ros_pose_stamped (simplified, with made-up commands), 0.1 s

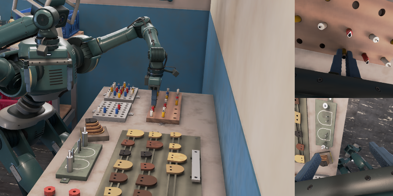R 397 -398 247, 0 0 -100, -71 -71 0, 110. L 471 165 44, -1 0 -100, 38 -92 -1, 10. Base. Camera 1211 -1290 640, -44 83 -33, 88 48 4
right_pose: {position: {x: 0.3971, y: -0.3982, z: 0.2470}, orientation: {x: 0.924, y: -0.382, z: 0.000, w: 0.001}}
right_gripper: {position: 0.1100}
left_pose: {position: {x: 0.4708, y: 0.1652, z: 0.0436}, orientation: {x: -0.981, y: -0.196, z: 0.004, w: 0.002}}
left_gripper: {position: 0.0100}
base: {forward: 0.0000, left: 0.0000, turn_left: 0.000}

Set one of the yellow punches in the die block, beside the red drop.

left_pose: {position: {x: 0.4708, y: 0.1652, z: 0.0516}, orientation: {x: -0.981, y: -0.196, z: 0.005, w: 0.002}}
left_gripper: {position: 0.0070}
base: {forward: -0.0002, left: 0.0001, turn_left: 0.000}
